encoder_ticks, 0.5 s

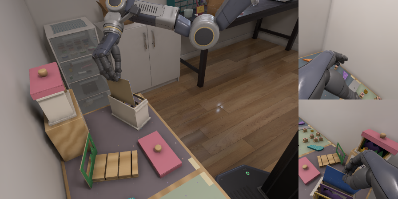R joints 34 46 0 56 50 -96 -51, 561 -334 194, -9 39 -92, 85 51 14, 0, tips 15 40 124, 24 53 125, 7 52 125, -10 42 56, -22 41 51. L joints 31 -21 2 129 25 -40 40, 430 322 272, 80 -33 -50, -44 -89 -13, 96, tips 15 12 123, 21 -106 124, 4 -106 125, -13 -107 122, -28 -104 102. Torso joints 738. Base. Camera 611 196 511, -22 -74 -63, -94 34 -8
2432,2568,2049,2683,2615,954,1469,0,15,40,124,24,53,125,7,52,125,-10,42,56,-22,41,51,2405,1806,2070,3520,2330,1591,2509,96,15,12,123,21,-106,124,4,-106,125,-13,-107,122,-28,-104,102,738,0,0,2048

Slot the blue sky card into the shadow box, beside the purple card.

2427,2535,2039,2734,2601,969,1457,0,16,53,119,22,47,123,6,46,121,-10,42,56,-21,41,51,2405,1806,2069,3520,2329,1591,2509,96,15,12,123,21,-106,124,4,-106,125,-13,-107,122,-28,-104,102,738,0,0,2048
